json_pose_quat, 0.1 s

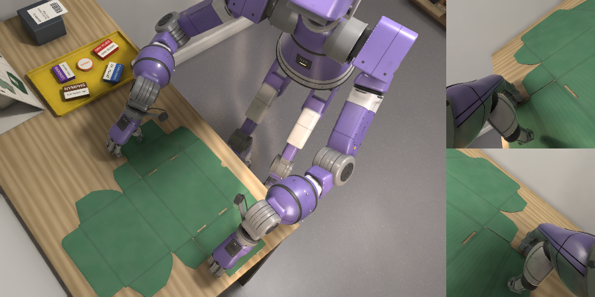R 527 -312 19, -12 3 -99, 96 -26 -13, 58, tips 15 11 124, 21 84 125, 4 83 125, -12 84 122. L 645 121 19, -13 3 -99, -96 25 13, 59, tips 15 -11 124, 21 -85 125, 4 -83 125, -12 -84 122. Base. Camera 998 166 1201, -47 -17 -87, -54 83 13
{"right": {"position": [0.527, -0.312, 0.019], "rotation": [0.051, -0.792, -0.607, 0.039], "gripper": 0.058, "thumb": [0.015, 0.011, 0.124], "index": [0.021, 0.084, 0.125], "middle": [0.004, 0.083, 0.125], "ring": [-0.012, 0.084, 0.122]}, "left": {"position": [0.645, 0.121, 0.019], "rotation": [0.041, 0.609, -0.790, -0.051], "gripper": 0.059, "thumb": [0.015, -0.011, 0.124], "index": [0.021, -0.085, 0.125], "middle": [0.004, -0.083, 0.125], "ring": [-0.012, -0.084, 0.122]}, "base": [0.000, 0.000, 0.000]}

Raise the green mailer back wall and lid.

{"right": {"position": [0.507, -0.306, 0.017], "rotation": [0.055, -0.792, -0.607, 0.042], "gripper": 0.057, "thumb": [0.015, 0.010, 0.124], "index": [0.021, 0.083, 0.125]}, "left": {"position": [0.624, 0.126, 0.016], "rotation": [0.044, 0.607, -0.791, -0.056], "gripper": 0.058, "thumb": [0.015, -0.010, 0.124], "index": [0.021, -0.083, 0.125]}}
